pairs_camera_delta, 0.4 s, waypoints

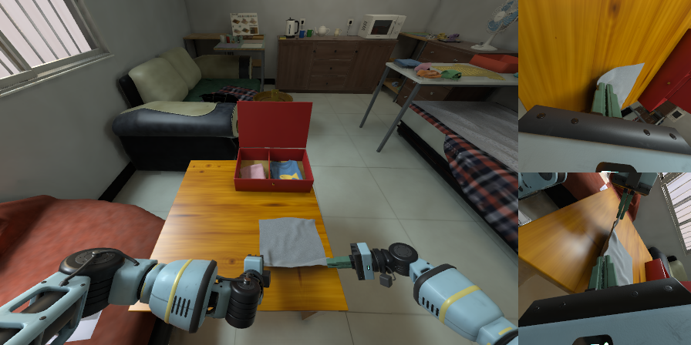R 243 308 586, -93 21 29, -30 -90 -31, 2. L 5 311 581, 20 14 97, 0 -99 15, 2. Base. Head 0 45. Camera 1234, 0 -71 -71

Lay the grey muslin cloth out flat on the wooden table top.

R: position x=+0 y=+20 z=+1 rotation rx=+6.1 ry=-2.2 rz=-2.8 grip=-2 | L: position x=+0 y=+21 z=+1 rotation rx=+2.7 ry=-0.7 rz=+0.0 grip=-2 | base forward=+0 left=+0 turn_left=+0.0 | head pan=+0.1 tilt=+0.0
